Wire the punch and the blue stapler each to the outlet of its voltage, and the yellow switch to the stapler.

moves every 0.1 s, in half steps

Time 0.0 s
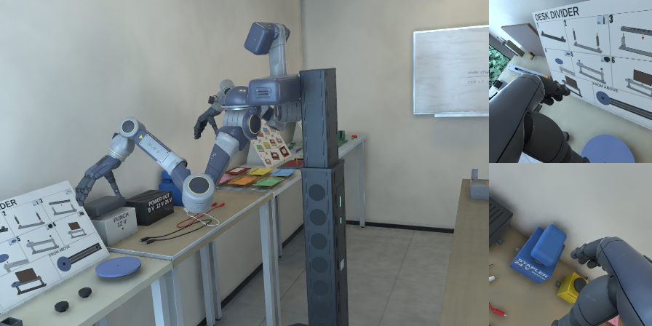C512 R454572776500600500410500544096t515488623i521606624m504606625r487607622l472604602e536561799 L382590605494600503588504547096t515512623i521394624m504394625r487393622l472396602e462584580

R503498499 L502498501
B500504503
R502500501 B500513509
B501525518
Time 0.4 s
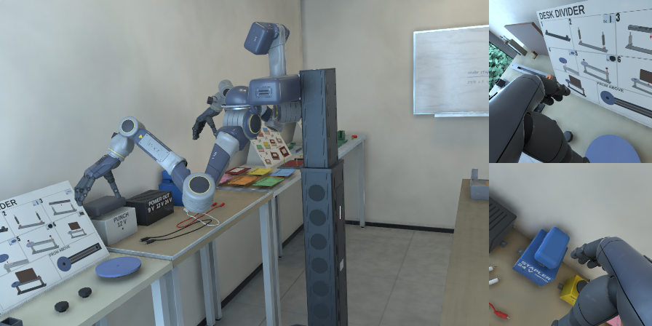C512 R451572773500600499410500543096t515488623i521606624m504606625r487607622l472604602e533561797 L382589600494600503587504549096t515512623i521394624m504394625r487393622l472396602e462584577

L499504489 B501538527
B500548534
R497496489 B500555539
B500559542
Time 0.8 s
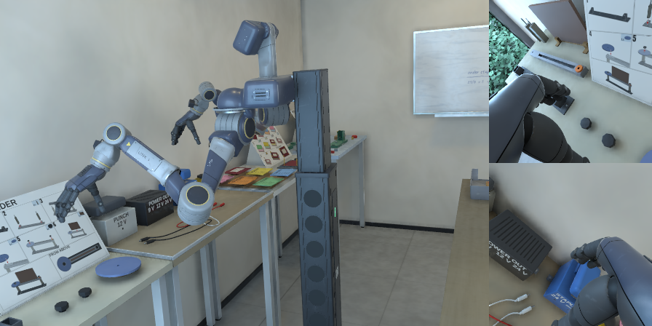C512 R430572742500600500405500533096t515488623i521606624m504606625r487607622l472604602e512560778 L380590563494600503581503558096t515512623i521394624m504394625r487393622l472396602e463585552

B500561543
B499559542
B500554539
B500547534
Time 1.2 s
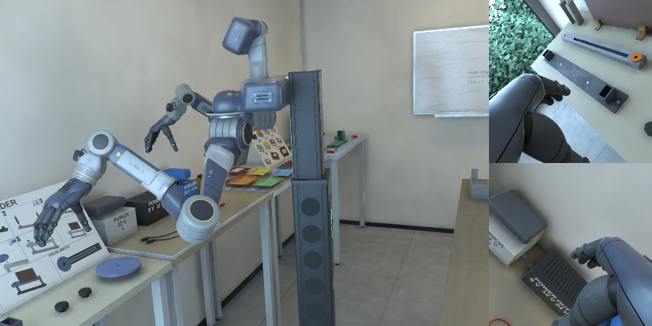C512 R412572705500600500402500521096t515488623i521606624m504606625r487607622l472604602e488561751 L384590521494600502574503568096t515512623i521394624m504394625r487393622l472396602e468585521

B500538528
B500527520
B501514510
hold
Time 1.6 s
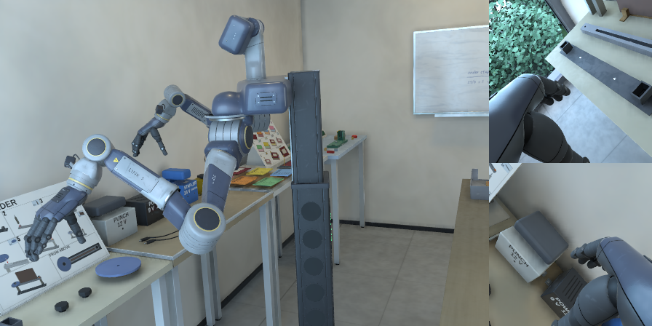C512 R406571689500600501401500516096t515488623i521606624m504606625r487607622l472604602e478561736 L388590504493600502570503571096t515512623i521394624m504394625r487393622l472396602e472584505

hold
hold
hold
hold
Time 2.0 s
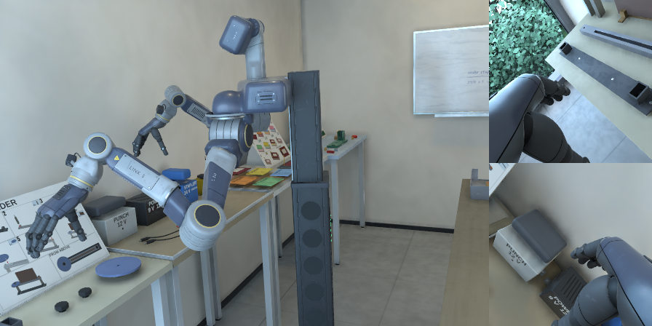C512 R406572691500600500401500516096t515488623i521606624m504606625r487607622l472604602e478561737 L388589507494600501570504571096t515512623i521394624m504394625r487393622l472396602e472584506

hold
hold
hold
hold
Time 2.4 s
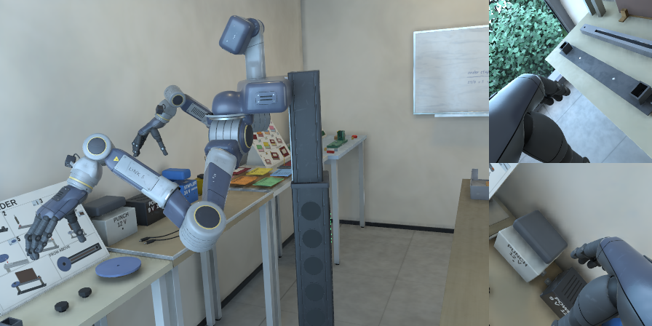C512 R406572690500600500401500516096t515488623i521606624m504606625r487607622l472604602e478561736 L388590506494600502570503571096t515512623i521394624m504394625r487393622l472396602e472584505

Rm500499500
Ri498500500m500485500r500492501l500499501
Ri496500500m500453485r500462496l502480507
Ri495500500m501445465r502437471l505448498
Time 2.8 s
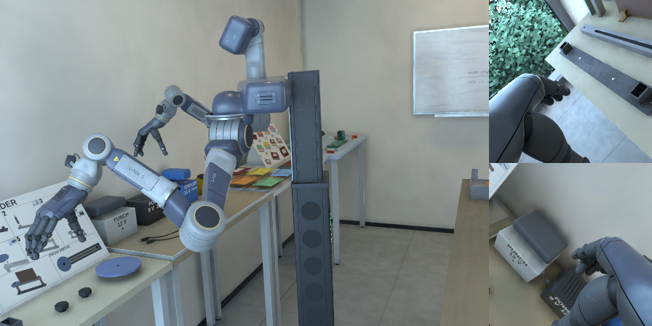C512 R406572690500600500401500516086t515488623i518605624m504572619r487581621l473592608e478561736 L387590506494600502570503571096t515512623i521394624m504394625r487393622l472396602e472584505

Rm502458453r502447450l507438471
Ri498500500m502482464r502474451l505459452
Rr501495473l502486462
Rl500500482
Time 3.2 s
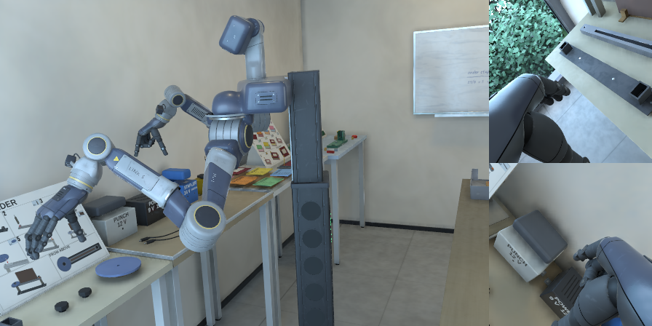C512 R406572691500600500401500516071t515488623i516605624m506543575r490540568l478538563e478561736 L388590506494600501570503571096t515512623i521394624m504394625r487393622l472396602e472584505

hold
R503502499t500508501i500492501r500501498
R504510495t500512501i500489501
R504514493t500513501i500487501
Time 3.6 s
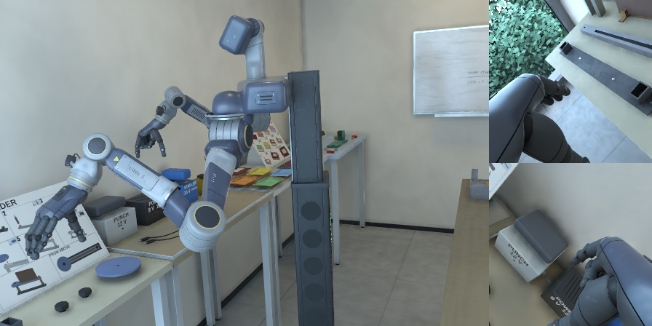C512 R406573690500600500401500516057t515497624i516596625m506543575r490540566l478538560e478561736 L388590506494600501570503571096t515512623i521394624m504394625r487393622l472396602e472584505

R504516493t500511497i499487491
R505516491t500511491i500486486
R504516493t501513483i501488484
R504516493i501490490
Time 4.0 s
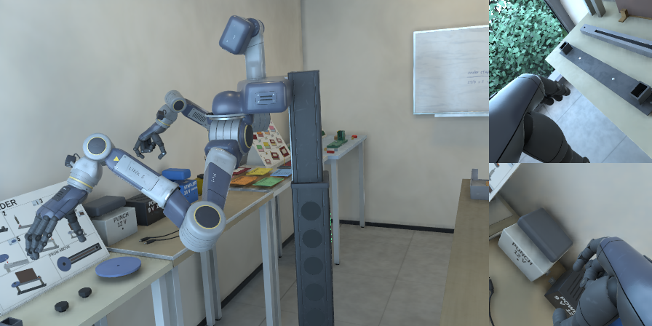C512 R407577688500600500401500516032t517513612i516578610m506543575r490541566l478538560e478564736 L388590506494600501570503571096t515512623i521394624m504394625r487393622l472396602e472584505

R506516494t500511491i501490496
R504512495t500511497i501491499
Rt501510499i501495500
R503500499t500502499i500498499l501501499
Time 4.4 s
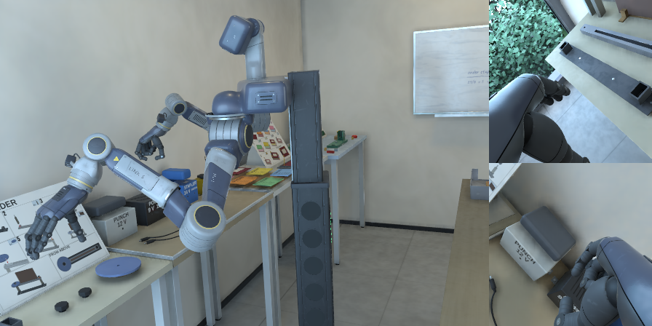C512 R407579687500600500401500516016t517525607i517568608m506543575r490541566l478538560e478565735 L388590506494600501570503571096t515512623i521394624m504394625r487393622l472396602e472584505

Rt500504498i501492497m500500498r500500498l501501498
Rt500499500i500498500m500501500r500499500l501500500
Rt501502500i500500501r500500501
Rt501505499i501496499m500500499r501500500l500500499
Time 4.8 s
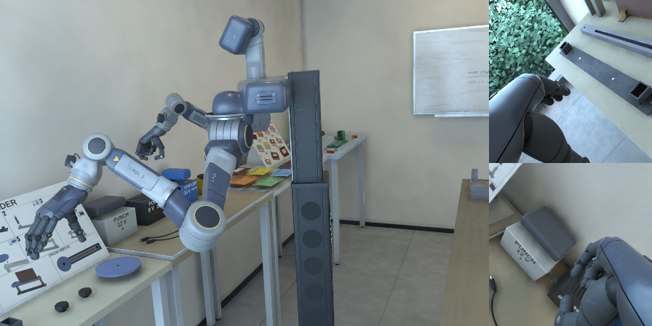C512 R407579687500600500401500516014t517526606i517566607m506544574r490540566l479539560e478565735 L388590506494600501570503571096t515512623i521394624m504394625r487393622l472396602e472584505

R504498501t501502500i500501500m500500501r500500501l499500500
hold
R504498501t500498501m500500501l500500501
hold
hold
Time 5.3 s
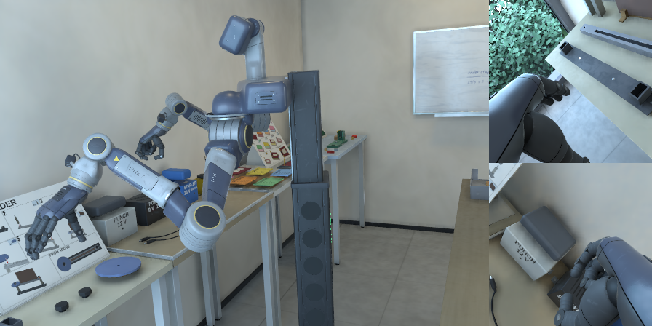C512 R407579687500600500401500516013t518527606i518566607m506543574r490540567l478539560e479565735 L388590506494600501570503571096t515512623i521394624m504394625r487393622l472396602e472584505

hold
R499498496497500501500
R493496487494500505500
R486494479493498510500e489522488
R482492471490498514500e484536478
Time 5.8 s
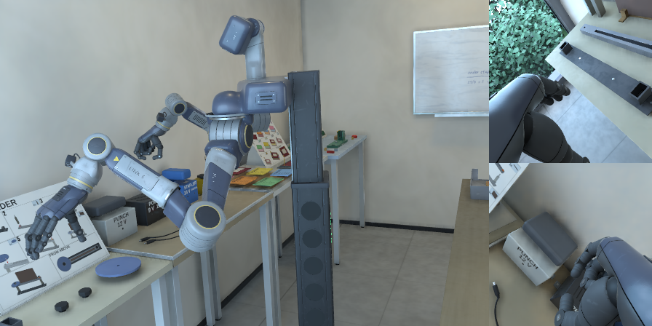C512 R405578684497600496401497515013t518527606i518566607m506543574r490540567l478539560e477567734 L388590506494600501570504571096t515512623i521394624m504394625r487393622l472396602e472585505

R478490464485498516500e485544474
R473488458481500519500e481548467
R472486454477500520500e480556458
R471486451475502521500e482564450
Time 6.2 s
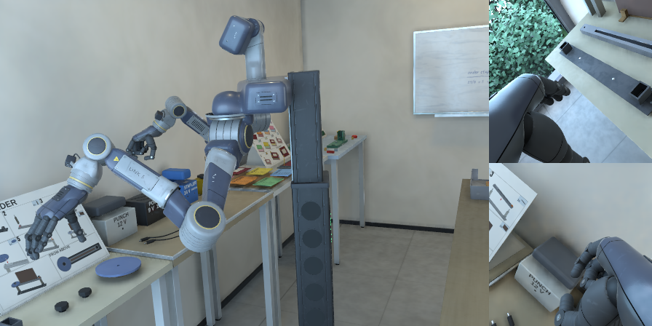C512 R400576676485598485402488516013t518527606i518566607m506543574r490540567l478539560e473578727 L388590506494600501570503571096t515512623i521394624m504394625r487393622l472396602e472585505

R471486451473504521500e485568441
R473488452471506520500e491570434
R476492455469508520500e500572427
R481498461467512517500e507574423
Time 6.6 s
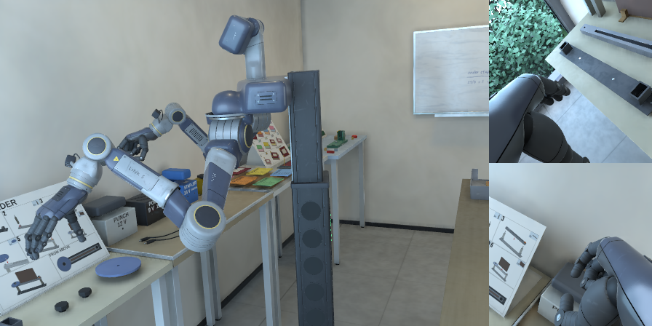C512 R392573663469588463406477524013t518527606i518566607m506543574r490540567l478539560e471593713 L387590506494600502570503571096t515512623i521394624m504394625r487393622l472396602e472584505

R485508468468514515500e517570417
R489518476469516511500e529566415
R493528483472520508500e537560413
R499540489475522505500e548554414
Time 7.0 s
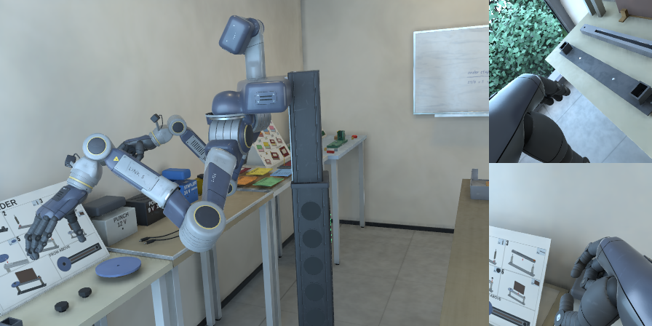C512 R388576657456574449412476541013t518527606i518566607m506543574r490540567l478539560e477607694 L387590506494600501570503571096t515512623i521394624m504394625r487393622l472396602e472584505

R508552494479522500500e558546420
R515562500484522497500e567538426
R522570505489522495500e573530435
R531576509492520491500e578522445
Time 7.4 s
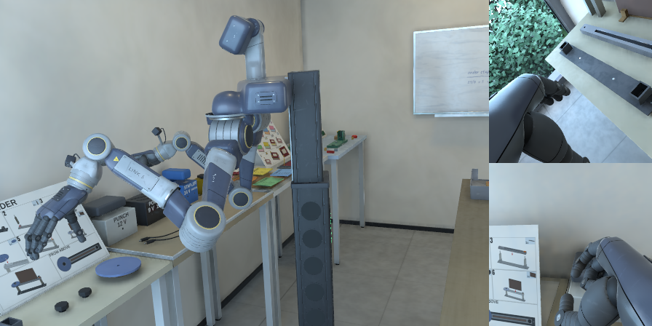C512 R390587656450569448419483556013t518527606i518566607m506543574r490540567l478539560e491616678 L387590505494600502570503571096t515512623i521394624m504394625r487393622l472396602e472585505

R536578513497520491500e579514453
R541578517501518490500e579508462
R545574518506516487500
R547568519510514488500
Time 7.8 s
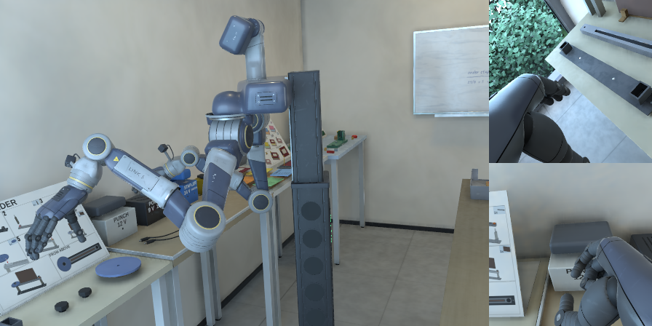C512 R399606660448573455427490568013t518527606i518566607m506543574r490540567l478539560e509618670 L388590505494600502570503571096t515512623i521394624m504394625r487393622l472396602e472585505

R547562519511510491500
R546554521511508491500e561490492
R542544521511508491500e548490500
R535536517509506492500e539490502
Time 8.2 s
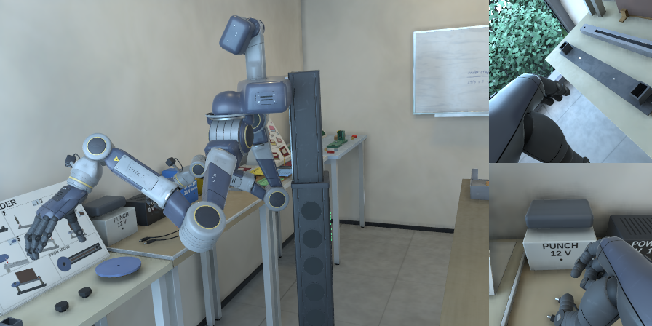C512 R408619664451580466432489572013t518527606i518566607m506543574r490540567l478539560e523616668 L388590505494600502570503571096t515512623i521394624m504394625r487393622l472396602e471584505

R529528515508504494500e531492501
R522520511508502496500
R514510509
R507504504501500498500
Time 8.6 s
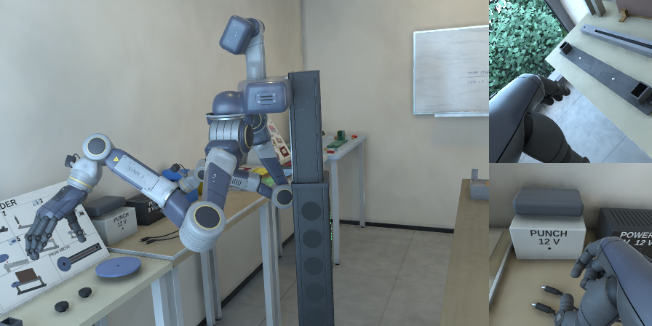C512 R413623667453583471433487573013t518527606i518566607m506543574r490540567l478539560e528614668 L388590505494600502570503571096t515512623i521394624m504394625r487393622l472396602e471584505

hold
R502500501
hold
hold
R500508500
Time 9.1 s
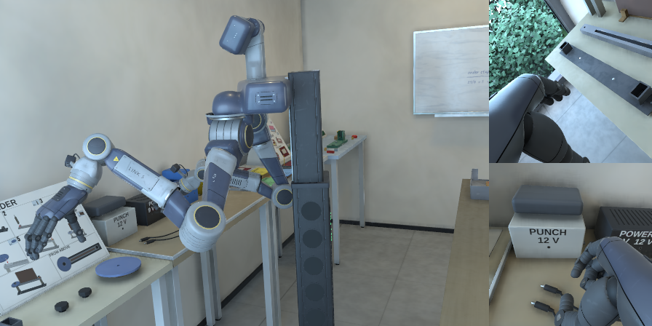C512 R413624667453583470433488573013t518527606i518566607m506543574r490540567l478539560e528614668 L387590505494600502570503571096t515512623i521394624m504394625r487393622l472396602e471584505

R498522499
R493546496
R489566495
R491562495
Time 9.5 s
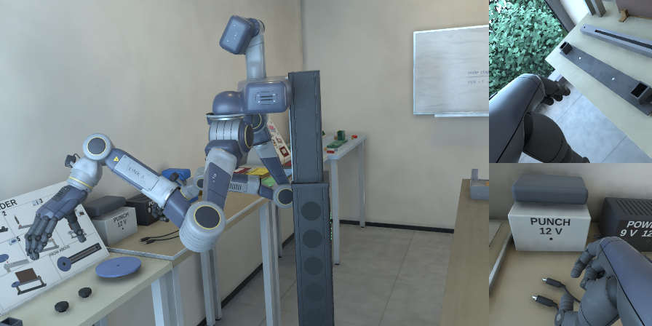C512 R411631666453583470432488573013t518527606i518566607m506543574r490540567l478539560e529614668 L388590505494600502570503571096t515512623i521394624m504394625r487393622l472396602e471584505

R495540496
R498520499
hold
hold
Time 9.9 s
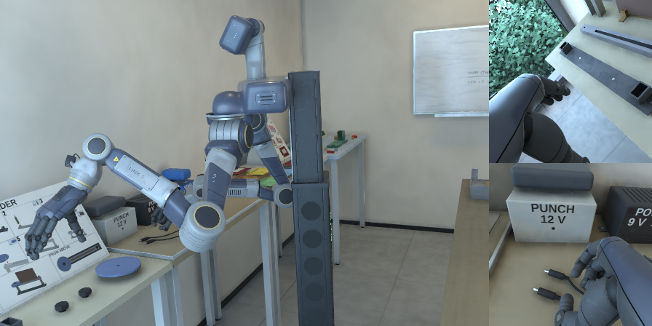C512 R410639665453583470433488573013t518527606i518566607m506543574r490540567l478539560e530614667 L387590505494600502570503571096t515512623i521394624m504394625r487393622l472396602e471584505

hold
hold
R497506497
R490516493501502503500
R482528490501504503500
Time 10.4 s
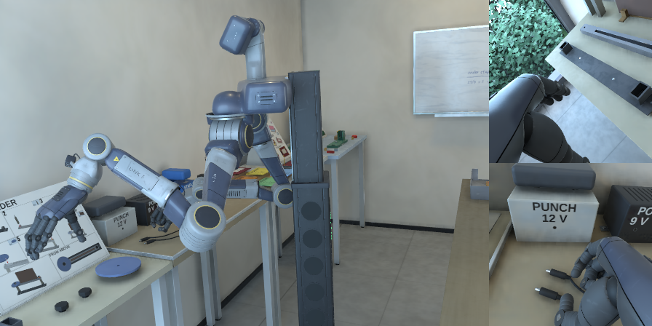C512 R409641664453583471433487573013t518527606i518566607m506543574r490540567l478539560e529614668 L388590505494600502570503571096t515512623i521394624m504394625r487393622l472396602e471584505

R478536489500504500500
R479536487
R484534491500502500500
R492526493
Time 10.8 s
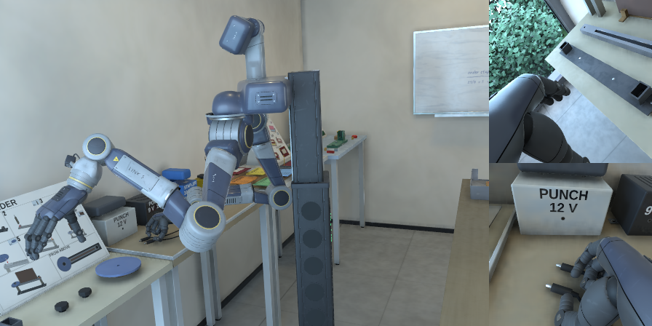C512 R404648662452583472435487575013t518527606i518566607m506543574r490540567l478539560e524616668 L387590505494600502570503571096t515512623i521394624m504394625r487393622l472396602e471584505

R497518497
R500510500
R502510501
Ri499501501
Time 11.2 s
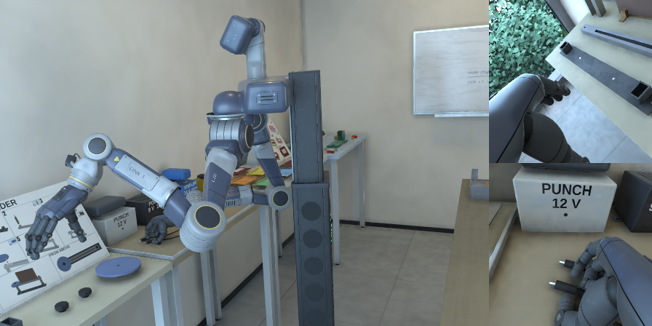C512 R403650661451583473435486575012t518527606i518566607m506543574r490540567l478539560e524616668 L388590505493600502570504571096t515512623i521394624m504394625r487393622l472396602e471584505

R501510503
Ri499501502
hold
Rt499500500
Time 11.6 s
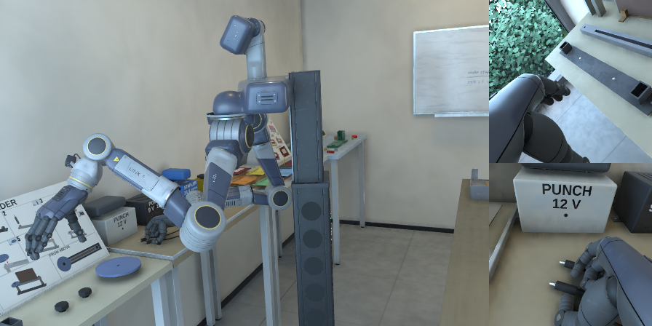C512 R403650661451583473435486575013t518527606i517566608m506543574r490540567l478539560e523616668 L388590505493600502570503571096t515512623i521394624m504394625r487393622l472396602e471584505

hold
hold
hold
R504510501487500488500t500504500i500496500
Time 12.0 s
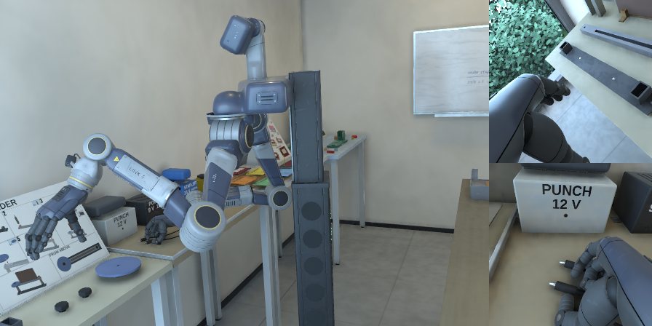C512 R403650661451583473435486575013t517527606i517566608m506543574r490540567l478539560e523616668 L388590505493600502570503571096t515512623i521394624m504394625r487393622l472396602e471584505

R506510500479500481500t500505500i500495500
R506512500484500485500i500495500
Ri500496500
Rt500502500i500497501
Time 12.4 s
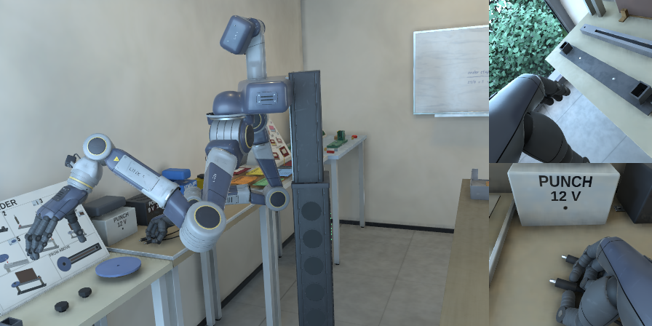C512 R404651660458584466434498575005t517532606i518560607m506543574r490540566l478539560e521616668 L388590505494600502570503571096t515512623i521394624m504394625r487393622l472396602e471584505

Ri500496500
Rt500503500i500495500
Rt500504500i500495500
Rt500501499i500499499
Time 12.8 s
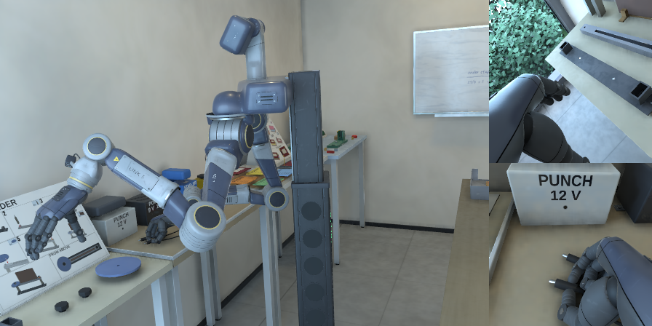C512 R404651660458584466435498576001t517534607i518556608m506543574r490540566l479539560e521616668 L388590505494600502570503571096t515512623i521394624m504394625r487393622l472396602e471584505

Rt501503498i501497498m500500498r500501498l500500499
Rt501506497i501494497m500500497r500500497l501500497
R502504501m500500497r500500497
R502496501496502499500m500500497r500500497l501501497
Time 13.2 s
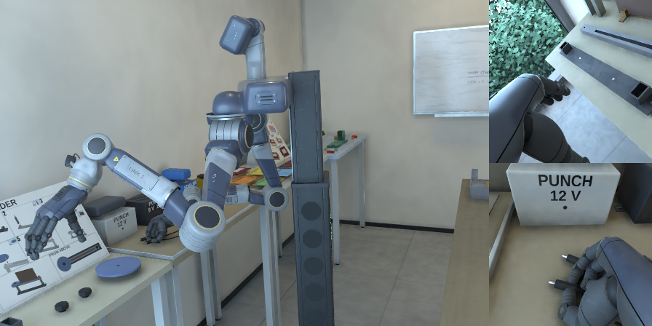C512 R404651661458584466434498576000t518534606i519556608m506543572r490540564l479539557e521616668 L387590506494600502570503571096t515512623i521394624m504394625r487393622l472396602e471584505

R504482499496506499500m500500497r500500497
R506460506497512501500i501494497m500500497r500500497l501501498
R507442517499520502500m500500497r500500497l500500498
R510430535500530500500
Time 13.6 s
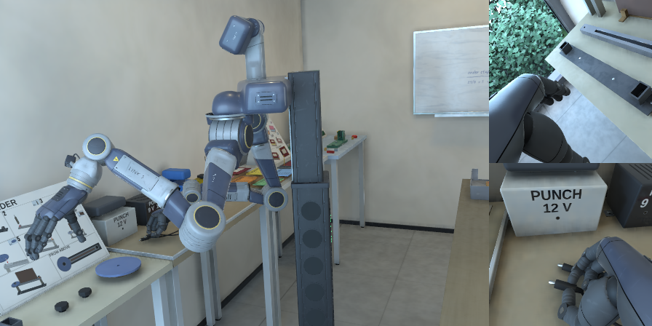C512 R404643662455584469442499581000t518534607i519556608m507544568r490540560l479540555e520617669 L387590505494600502570503571096t515512623i521394624m504394625r487393622l472396602e471584505

R514430555500540500500m500500497r500501497l500500498
R518450570500544500500
R519472581501544498500m500500497r500501498l500501498
R520488590501544498500
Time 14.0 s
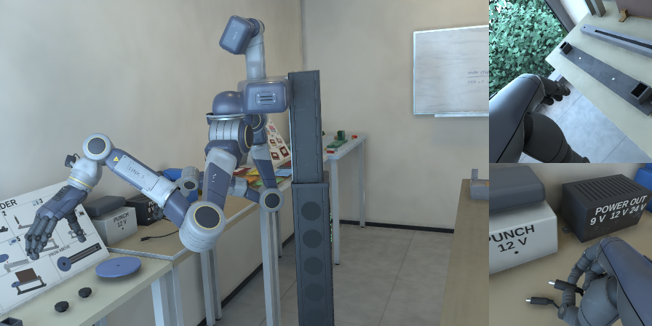C512 R407632677448584484470500595000t518534607i519556608m507544565r490541558l479540552e516617669 L387590505494600502570503571096t515512623i521394624m504394625r487393622l472396602e471584505

R522496593500544500500
R521500594500544500500m500501499r500501499l500501499
R522500593500542500500
R522502593501542498500
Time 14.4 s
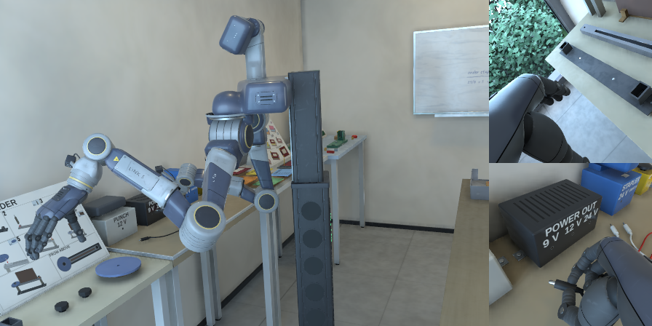C512 R411632698446584501502500600001t518534607i519556608m507544563r490542557l478542551e512618669 L388590505494600502570503571096t515512623i521394624m504394625r487393622l472396602e472584505

R520504592501544498500r499501499
R518514591500546500500
R515528586500544500500
R505538564501536498500
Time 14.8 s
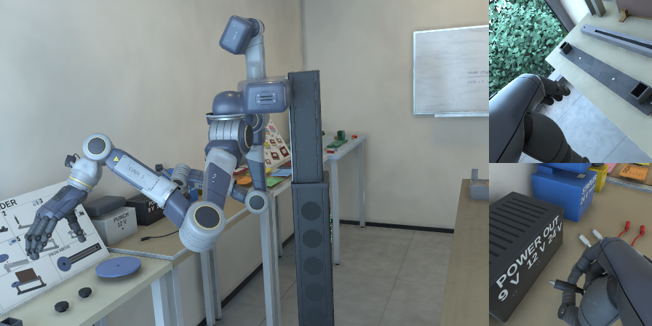C512 R414634716449584517531500595001t518534607i519556608m507545563r490542556l478542551e505618670 L387590505494600502570503571096t515512623i521394624m504394625r487393622l472396602e472584505

R496538541501528498500
R491528522500518500500
R491516510500508500500
hold
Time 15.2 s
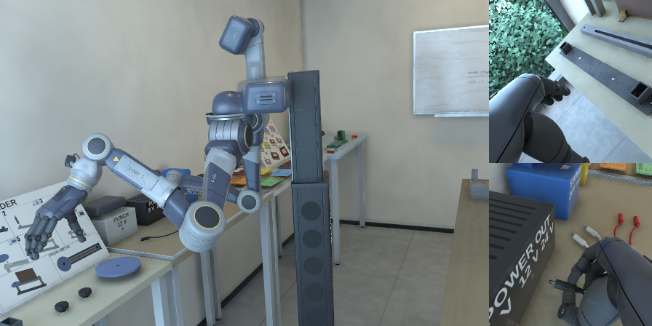C512 R413642724454585526548499588001t518534607i519556608m507545563r489542556l478542551e499617672 L387590506494600502570503571096t515512623i521394624m504394625r487393622l472396602e472584505

R500500500
hold
hold
R499500504t501509495i502492495
R494500506t501510495i502491495r500501500
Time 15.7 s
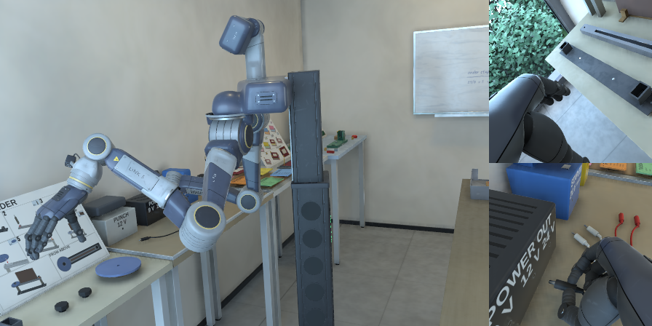C512 R413642724454585526548499588001t518534607i519556608m507545563r489542556l478542551e498617672 L388590506494600502570503571096t515512623i521394624m504394625r487393622l472396602e472584505

R491500510501498503500t501509496i502492495
R488500513501496503500t500506498i500494497
R488500513t501505498i500495497
R489500509500498500500
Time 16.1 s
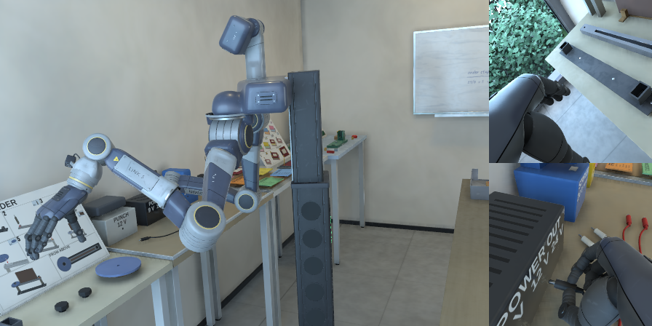C512 R410642726453584525546499589001t517534607i519556608m507545563r490543556l478542551e496617673 L388590506494600502570503571096t515512623i521394624m504394625r487393622l472396602e472584505

R489500507
R489498507
R494498505
R495498503
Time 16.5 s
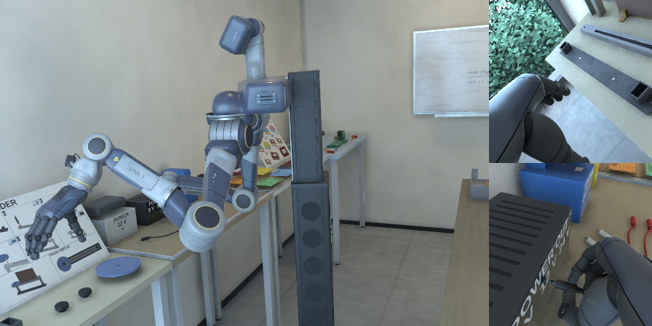C512 R408642727453585525546499589001t517534607i519556608m507545563r490543556l478542551e494617673 L388590505494600502570503571096t515512623i521394624m504394625r487393622l472396602e472584505

Rt501506497i501494496
Rt501507497i501493496
Rt502508496i502492495
Rt502509496i502491495
